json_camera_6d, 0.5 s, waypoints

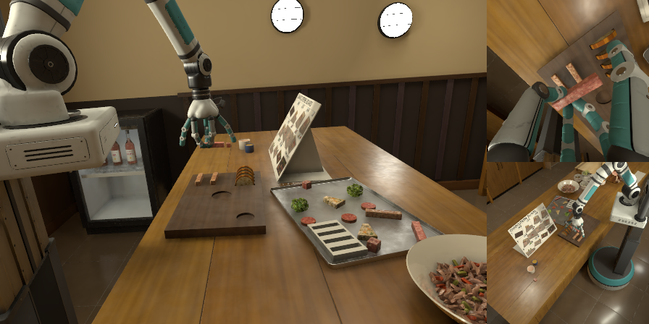R -124 -64 1035, 7 95 30, -1 31 -95, 15, tips 0 -16 146, 90 -29 145, 9 12 146, -9 13 146, -89 -29 145. Base. Camera 402, -7 -95 -30
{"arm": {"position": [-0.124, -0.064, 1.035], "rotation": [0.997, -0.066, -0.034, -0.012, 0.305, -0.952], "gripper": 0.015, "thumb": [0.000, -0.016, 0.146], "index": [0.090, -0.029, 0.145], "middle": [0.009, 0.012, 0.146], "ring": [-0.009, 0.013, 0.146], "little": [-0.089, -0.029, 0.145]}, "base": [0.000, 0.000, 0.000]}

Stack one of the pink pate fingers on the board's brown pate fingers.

{"arm": {"position": [-0.142, -0.007, 1.063], "rotation": [0.998, -0.054, -0.044, -0.025, 0.309, -0.951], "gripper": 0.000, "thumb": [0.000, -0.009, 0.141], "index": [0.090, -0.029, 0.145], "middle": [0.007, 0.007, 0.143], "ring": [-0.008, 0.007, 0.144], "little": [-0.090, -0.029, 0.145]}, "base": [0.000, 0.000, 0.000]}
